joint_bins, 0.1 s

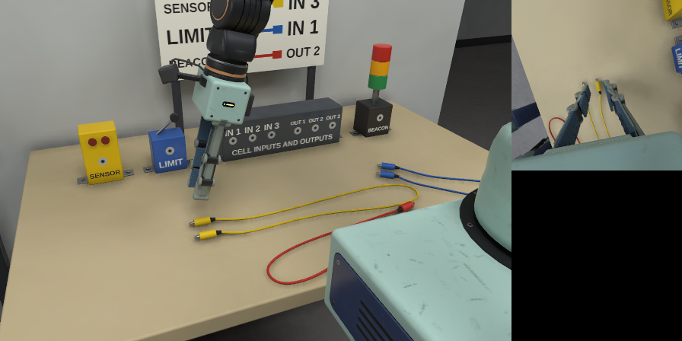R joints 5 43 23 110 0 26 -77, 480 181 888, 1 27 -96, 100 -3 0, 32. Torso joints 421. Base. Camera -132 315 1250, 82 -31 -48, -36 -93 0

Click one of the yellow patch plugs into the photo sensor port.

129 131 127 127 127 126 127 59 128 128 128 128
